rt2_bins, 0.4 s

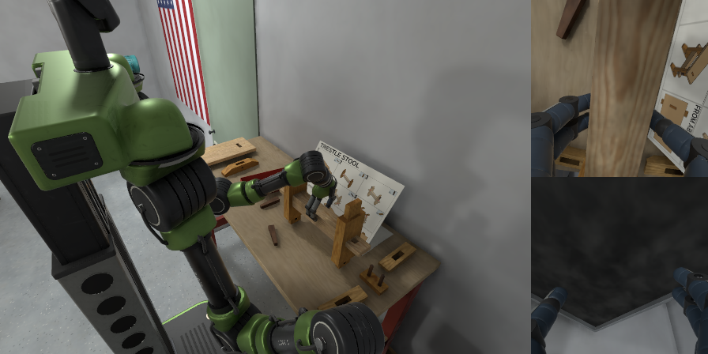R 183 -675 242, 13 -30 -94, 66 74 -15, 115, tips 0 -67 146, 12 66 147, -12 66 147. L 566 -137 164, -3 2 -100, 100 6 -3, 50, tips 0 34 145, 12 -33 147, -12 -34 147. Base. Camera 19 -649 833, 43 70 -57, 84 -54 -2

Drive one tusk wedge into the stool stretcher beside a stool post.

0 128 128 128 128 128 128 21 128 128 128 128 128 128 128 128 128 127 129 128 128 128 128 184 128 128 128 128 128 128 128 128 128 128 128 128
